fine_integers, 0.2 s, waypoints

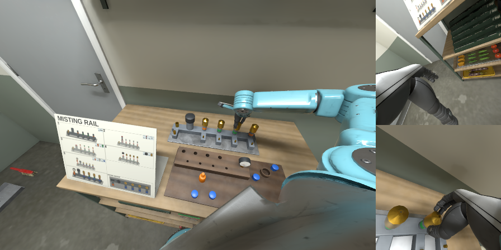R 388 -497 971, 0 0 -100, 30 -95 0, 39, tips 15 20 124, 24 73 125, 6 74 125. L 150 400 754, 0 0 -100, -100 0 0, 96, tips 15 12 123, 21 -106 124, 4 -106 125. Base. Head -30 46. Camera 117 -40 1431, 61 -35 -71, -50 -87 0
38840,-49736,97060,31031,4730,-30,3883,1471,1958,12426,2398,7297,12522,607,7385,12521,14980,39961,75364,-22212,22216,-8,9600,1517,1199,12309,2120,-10567,12424,411,-10620,12530,0,0,0,-5200,7945

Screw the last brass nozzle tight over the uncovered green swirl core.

38869,-49763,97071,28799,12552,23,3918,1476,1896,12429,2393,7309,12521,606,7447,12520,14968,39961,75363,-22214,22216,0,9600,1516,1198,12310,2120,-10567,12424,411,-10620,12530,-22,10,-1,-5198,7945
